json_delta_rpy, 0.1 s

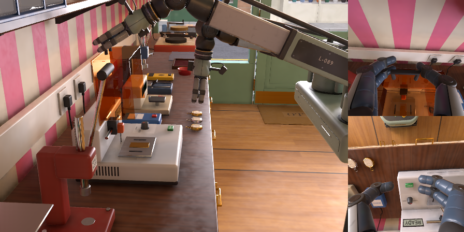R 560 49 174, 11 0 -99, 0 100 0, 46, tips 0 -32 130, 12 31 130, -12 31 131. L 831 219 395, 86 0 -51, 0 -100 0, 42, tips 0 30 146, 12 -29 147, -12 -30 147. Camera 559 1302 582, 6 -94 -35, -100 -6 0

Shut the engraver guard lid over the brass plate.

{"left": {"position": {"x": -16.0, "y": 0.1, "z": -2.1}, "rotation": {"roll": -0.3, "pitch": 1.6, "yaw": 0.0}, "grip": 0.33}}
